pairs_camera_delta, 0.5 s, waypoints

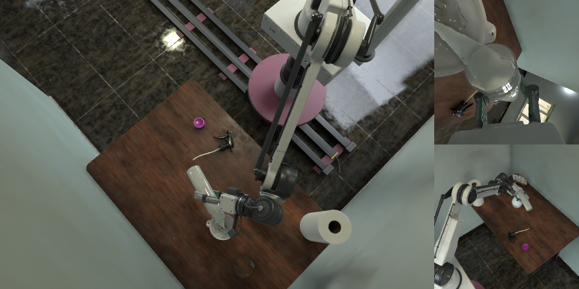R -46 168 1078, -77 -11 62, -63 1 -78, 48. Camera 1287, 1 -25 -97

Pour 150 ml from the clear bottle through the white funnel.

position x=+1 y=-1 z=-2 rotation rx=+1.3 ry=-0.7 rz=+0.2 grip=-5
